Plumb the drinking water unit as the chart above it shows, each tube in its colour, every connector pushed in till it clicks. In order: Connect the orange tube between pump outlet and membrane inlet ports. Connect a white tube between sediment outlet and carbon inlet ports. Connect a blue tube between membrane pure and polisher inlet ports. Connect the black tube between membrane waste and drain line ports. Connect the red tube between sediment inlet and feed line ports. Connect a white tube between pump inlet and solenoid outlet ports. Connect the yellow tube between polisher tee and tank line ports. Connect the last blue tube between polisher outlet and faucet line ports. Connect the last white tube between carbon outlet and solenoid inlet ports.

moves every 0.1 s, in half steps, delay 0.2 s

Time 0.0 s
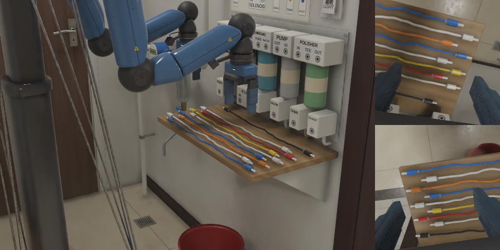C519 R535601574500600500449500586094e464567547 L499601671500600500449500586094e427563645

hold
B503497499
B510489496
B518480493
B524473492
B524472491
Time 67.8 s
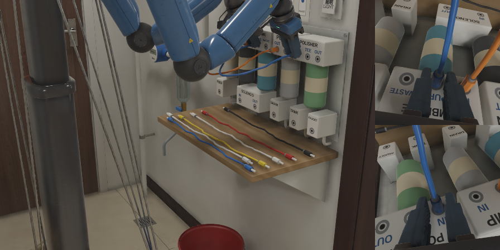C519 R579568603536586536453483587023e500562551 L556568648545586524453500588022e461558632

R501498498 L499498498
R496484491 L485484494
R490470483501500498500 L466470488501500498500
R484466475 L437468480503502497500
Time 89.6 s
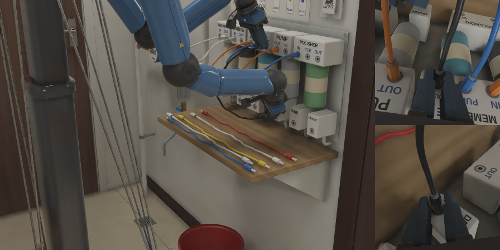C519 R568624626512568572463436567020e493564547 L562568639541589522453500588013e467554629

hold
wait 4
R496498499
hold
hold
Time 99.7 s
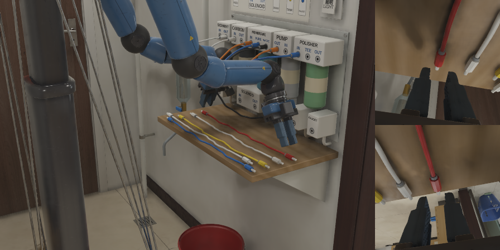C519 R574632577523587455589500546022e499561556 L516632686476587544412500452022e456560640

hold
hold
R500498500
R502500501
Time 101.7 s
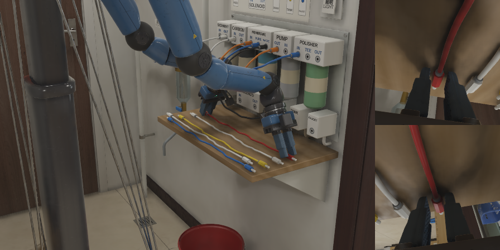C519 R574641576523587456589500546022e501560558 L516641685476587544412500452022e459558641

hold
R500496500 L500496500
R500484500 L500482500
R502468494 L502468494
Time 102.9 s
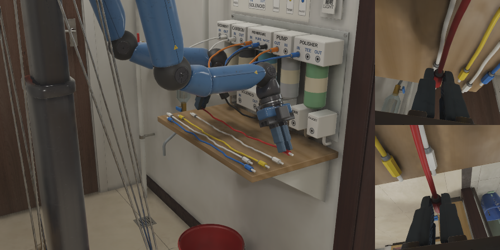C519 R565630560523587456589500547013e487566546 L507630669477587544412500453013e445564634

R428502459 L426502461
R446502469 L446502471
R471502484 L471500484
hold
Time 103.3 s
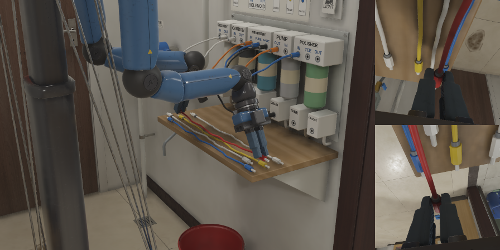C519 R548630551524587456588500547013e469567534 L490630660477587544412501453013e425567631

hold
hold
hold
L498500499
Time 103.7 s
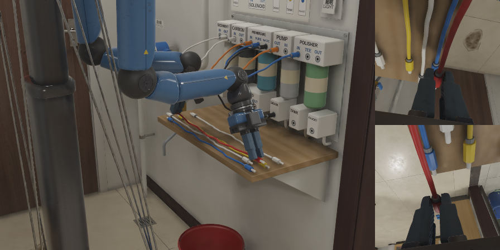C519 R545630549523587456589500546013e465567532 L487630658476587544412500452013e421567631

L496500499
R499500498
hold
L500500500
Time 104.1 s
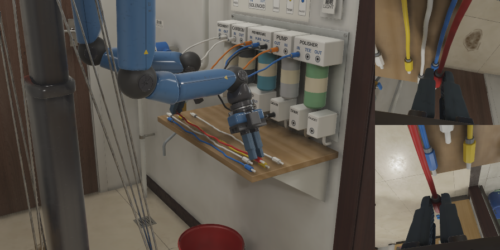C519 R545630549523587456589500546013e466567532 L486630658476587544412500452013e421567631

hold
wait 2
R490482512504494499500 L495502511499506498500
R478464527510488501500 L491506525498514493500
R463446544514480502500 L490508535494524490500
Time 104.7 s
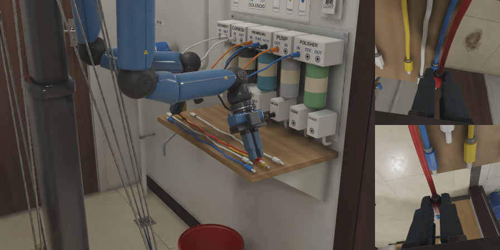C519 R545631549523587456589500546013e465567532 L486630658476587544412500452013e421567631

R452434555515474500500 L492506537493530488500
R448430567515472500500 L495502532495530486500
R449432573515470500500 L502500523497530489500
R451436578515470498500 L505500518499532489500
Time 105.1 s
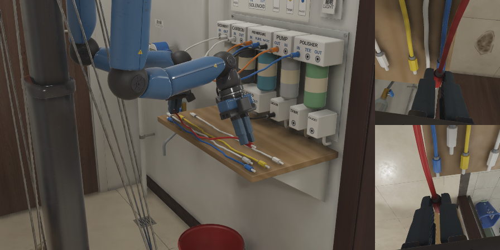C519 R538620558529590467581495558013e460566526 L484632665489590543406504467013e412567630

R453440580515470498500 L508500517501532490500
R454440585515470498500 L506500514501530490500
R453440589516470496500 L509498513501530490500
R456442592515470498500 L509498511501530490500
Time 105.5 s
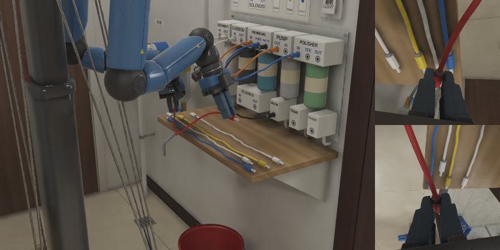C519 R527605575536592485566487574013e460565519 L485632669507590542401512490013e404566627

R459444595513470497500 L509498511501528490500
R463446598513470497500 L509498511499528489500
R466448601513470499500 L509498511498530491500
R470450602513472499500 L511498511498528491500
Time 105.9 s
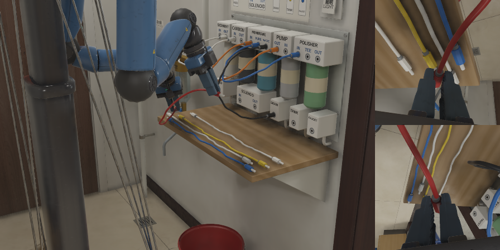C519 R517592594540592503547477585013e467566522 L487632672523589539403519512013e399565624

R474452603511472499500 L513496512499528489500
R478454604508472500500 L513496514499528489500
R481456605508470500500 L513496514501528490500
R485460606509470498500 L517496515499528489500
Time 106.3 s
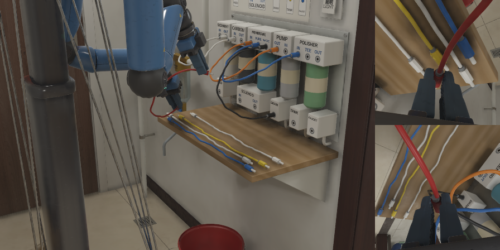C519 R510582616539590519527469591013e472567537 L490631674537587532409527533013e399564619

R489462609509472496500 L519494515499526489500
R492466610507472498500 L522492517498528491500
R497470609507472496500 L526492520498528491500
R501476610508470494500 L529490523498528493500
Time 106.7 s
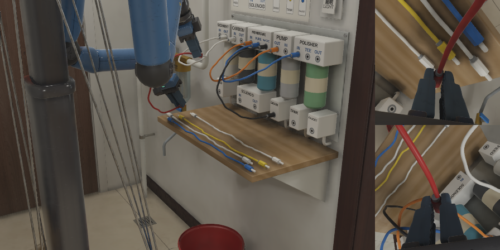C519 R507573640534588532507463593013e475565555 L493630678550584522420534550013e402564617

R505482611506470493500 L532488526498530493500
R511488611507472491500 L540486530498530493500
R517492611507472489500 L545484531497530495500
R523498606508474488500 L551484535499528498500
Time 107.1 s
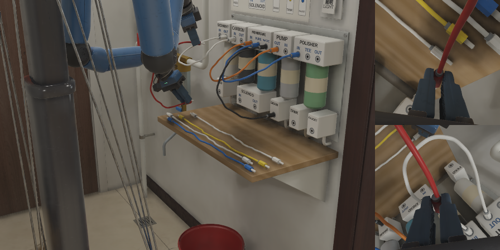C519 R507567664529585543485460590013e478560572 L499628683558581509435539565013e411566621

R530504595507476489500 L554486536501524498500
R534506578507482491500 L553488533501520498500
R533504559504488493500 L546490529501514498500
R529504537504492495500 L536492520500508500500
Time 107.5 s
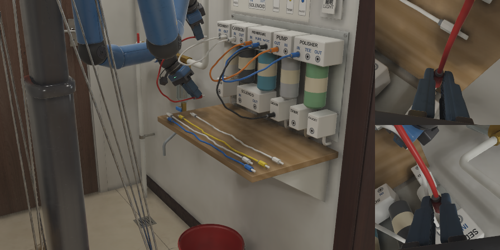C519 R511567687527581552464458583013e482553585 L510625690561579495451542577013e422567633

R526502520 L525496513
R515500506 L513498506
R504498501 L504498501
hold
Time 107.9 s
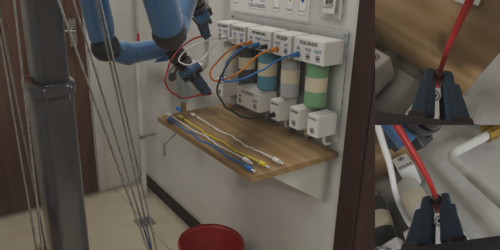C519 R518568697526579556457458580013e485548591 L519624695561579491457542580013e430566642

hold
hold
hold
hold
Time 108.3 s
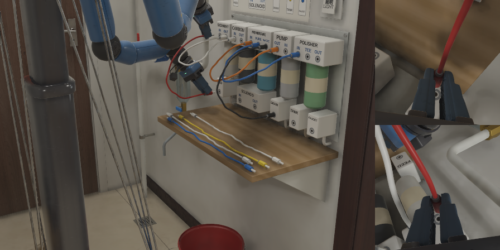C519 R518567697526579556457458580013e485548591 L519624695561579491457542580013e430566642

R511502499 L508502508
R521504500501500498500 L516502517501500498500
R516504500 L520500518
L520500512
L520500510
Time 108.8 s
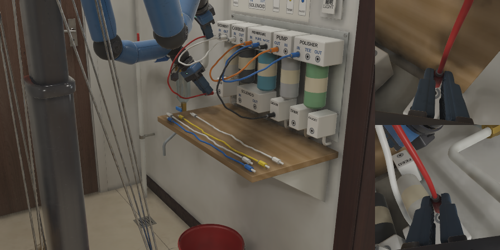C519 R521568697526579556457458580013e486548591 L521624697561579491457542580013e432566644

L522500512501500498500
L525496513
L531492517503498497500
L538490521
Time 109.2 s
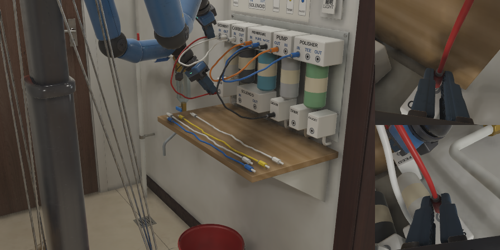C519 R521568697527579556457458580013e486548591 L525625700561578491458543580013e436564647

L544488527504496493500
L544488527
R511504505 L534490520
R518504509 L516494511504498493500
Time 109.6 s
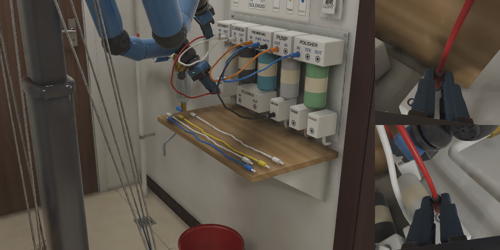C519 R520568697527578556456458580013e486548591 L528624701560579490457542580013e439563651

R525504513 L501496502504500495500
R527504514 L498498499503500497500
R524500511
R524498511502502499500 L504498501
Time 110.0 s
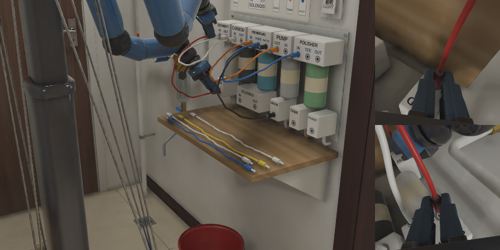C519 R523568698527579556457458580013e487547592 L528625701560579490457542580013e438563650

R531496515 L507500504
R538496519504502495500 L507502504
R546496523 L509502505501500498500
R544496522506504493500 L507502504501500498500
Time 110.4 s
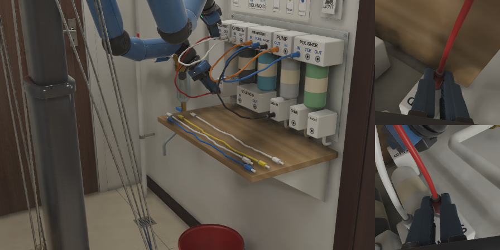C519 R527569700526579556457458580013e490544594 L528625701561579491457542580013e439563650

R533496517
R515498506503502497500 L499500502
R497498497502500499500 L494498498499502502500
R493498494502500501500
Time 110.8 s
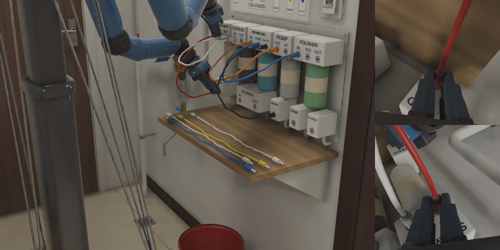C519 R528568701526579555457458580013e491543596 L528625701561578492457542580013e439563650

L497498497500500500500
hold
hold
R497498497500500500510 L498498499500500500510
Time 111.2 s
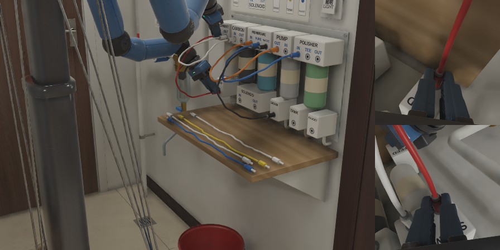C519 R528568701526579556457458580013e490544594 L528625701561579491458542580013e438564649

R495498496500500500509 L498498499500500500509
hold
hold
hold
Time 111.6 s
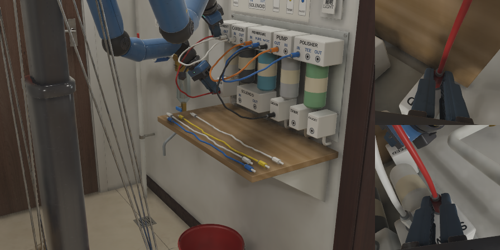C519 R528568701526579556457457580013e490544594 L528625701561579491458542580017e438564649

hold
R496494491 L490492499
R492482475500502500500 L474480503501498502500
R484472452498506501500 L451468505504496509500
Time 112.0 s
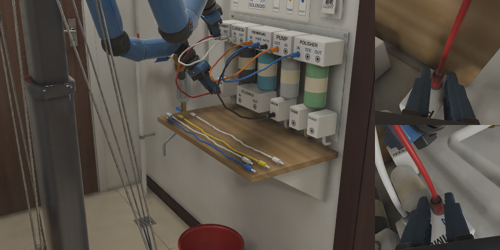C519 R527568700526579556457457580022e490545594 L527624701561579491457542580022e437564649

R473468424497508503500 L426462504508492515500
R466472406497512503500 L408464502509486519500
R464482397497516503500 L401472498509484521500
R465494395495518503500 L404478494511482522500
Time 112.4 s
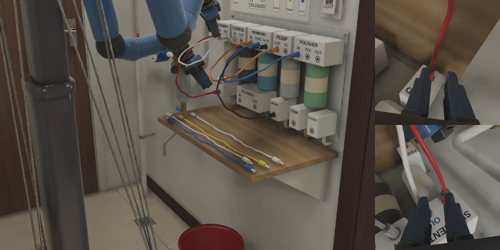C519 R524563690527580554460458581022e487549588 L517618702556583496452537580022e432566644

R469502394495518503500 L409484491508480523500
R473510395495520505500 L413492486506478522500
R474518393493522504500 L419496480507478521500
R475526394493524504500 L425500471508476517500
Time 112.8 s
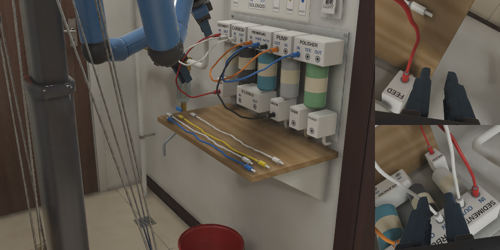C519 R516561668532581549471459587022e482558575 L496613701542590508437523574022e422567634

R477534394493526502500 L433504465509474513500
R481542395491526502500 L443510459508474510500
R487550397489528503500 L453514454506474508500
R492554402489528503500 L461518452507474506500
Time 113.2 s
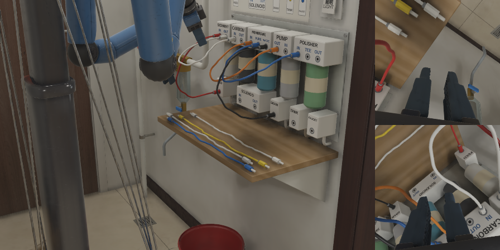C519 R512565648536584541486462591022e477564559 L481613696529594518424511564022e413567622

R496558403491528504500 L468520450509474505500
R499562406491530504500 L475522447508472502500
R501564407489530503500 L482524445508472500500
R505564408489530503500 L490524447508472500500
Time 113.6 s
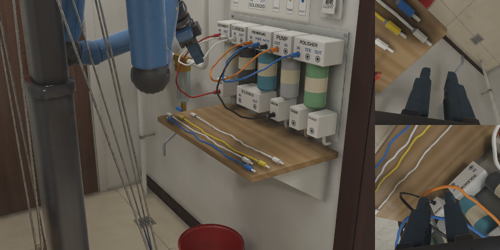C519 R509576625541587527506468595022e473567540 L471616686519594528412504548022e401564613

R510566410489530503500 L493524450508472500500
R518566412489530503500 L498524454506472500500
R523564411491530504500 L506524456504472499500
R526562412491532504500 L513522462504470499500
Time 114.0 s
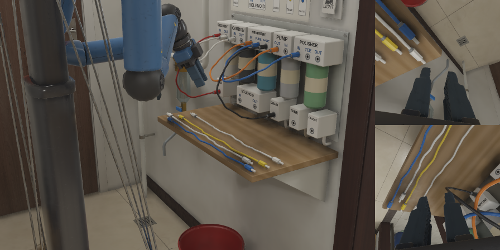C519 R510592602543590508531477592022e470566524 L468622673511591539403500526022e389561616

R532562413489530503500 L516518465506470500500
R538560415489530501500 L519518470504468499500
R544558417489530501500 L524516473502468499500
R550556418487530501500 L529514479502468499500
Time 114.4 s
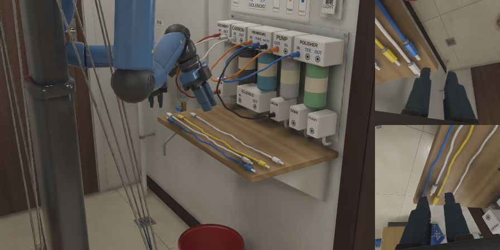C519 R516606583541591492552484584022e464564514 L470626665502589545400500504022e391562626

R553554421487532501500 L530514481504468501500
R559554429487532501500 L533512486502468501500
R566554435487532501500 L536512489502468501500
R574550444489532501500 L543510495502468501500
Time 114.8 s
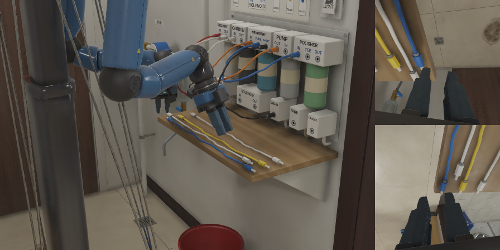C519 R524617567537590477568491573022e457564516 L475630660492588547401501483022e402566630

R582544458489530501500 L551508504502470501500
R587532485491522502500 L562504517501478502500
R589518514494512500500 L574502531501488502500
R587504539 L581500543500496500500
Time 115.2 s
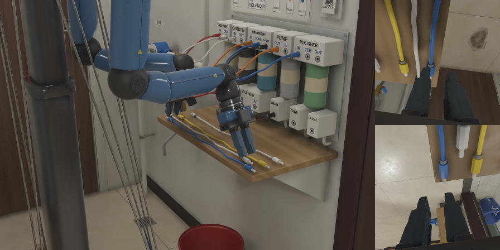C519 R539629553527588461584498554022e462567529 L483632658481587545408501460022e418567631

R581498553 L579500553
R561498558 L559498556
R531498560 L532498559
R506496554 L506498552
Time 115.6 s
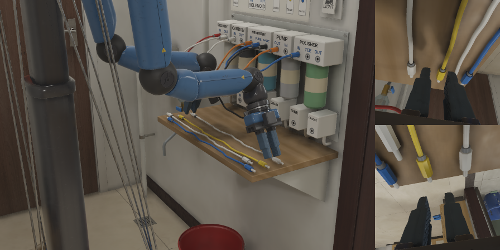C519 R560633558523587456588500547022e480567542 L502633667476586544412500452022e438566633

R494496538 L492498537
R490498522 L490498520
hold
L499500502
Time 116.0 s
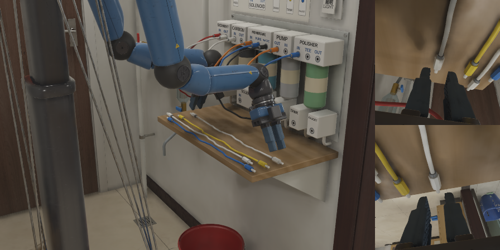C519 R563633570524586455588500547022e487565548 L505633678476587544412500452022e443564636

hold
L500500500
hold
hold
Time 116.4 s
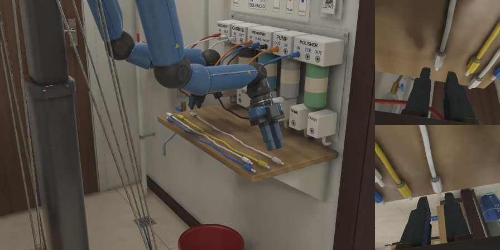C519 R563633571524587456588500547022e487565548 L505633679476587544412500452022e442564636

R501498502 L500498500
hold
hold
hold
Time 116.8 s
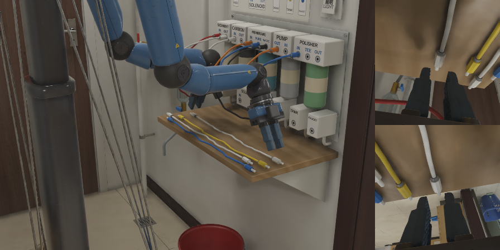C519 R563633571524587456588500547022e487565548 L505632679476587544412500452022e442564636

hold
R501510498 L500512500
R501524498 L500524500
R501532498 L500532500
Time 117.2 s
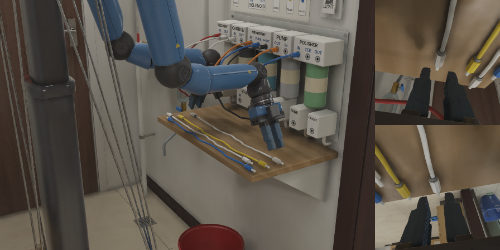C519 R563633571524587456588500547022e488565549 L505632679476587544412500452022e443564636

R500534500 L500532500
R500528500 L500526500
R500518500 L500518500
L501508498
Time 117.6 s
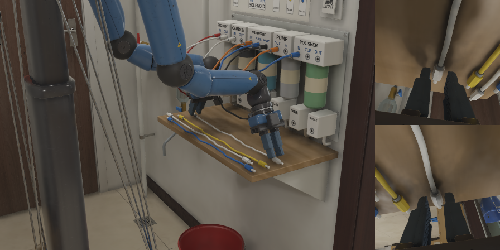C519 R563639571524586456588500547022e489565550 L505639679476586544412500452022e444564636

L501502498
hold
R498500499500498500478 L500500500500500500478
hold
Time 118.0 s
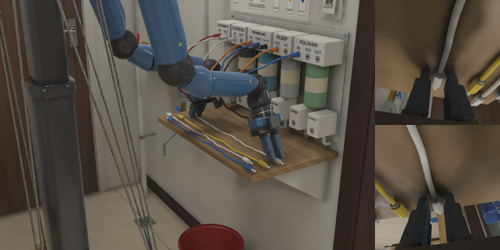C519 R563641571524586456588500547022e490565550 L505641679476587544412500452022e445564637

hold
hold
hold
hold
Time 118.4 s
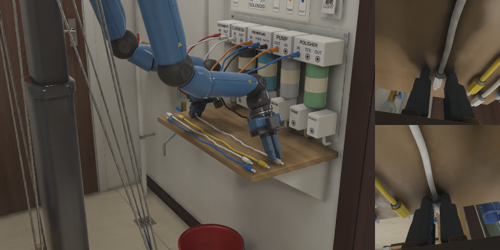C519 R563641571524586456588500548013e489565550 L505641679476586544412500452016e445563637

R500496500 L498496499
R500484500 L498484499
R502468494 L501468496
R511458476 L513458477
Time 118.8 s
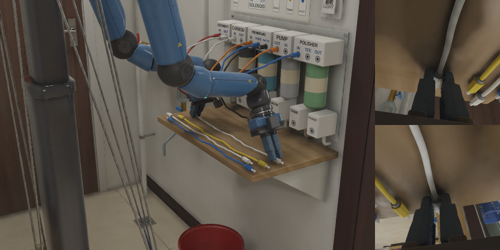C519 R563641571524587456588500548013e489565550 L505641679476587544412500452013e445564637

R515456454 L517456455
R493466442 L489466441
R459480437 L455480438
R429492441 L427490442
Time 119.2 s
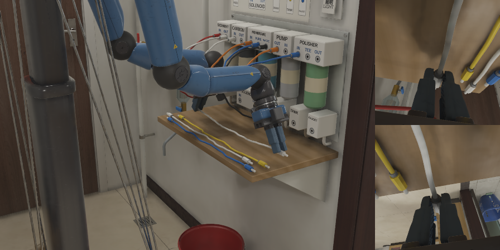C519 R565632564524587456588500548013e487566547 L507632673477587544412500453013e444564635

R417496448 L414496451
R428498461 L423500462
R447500473 L445502474
R475502485 L475502487
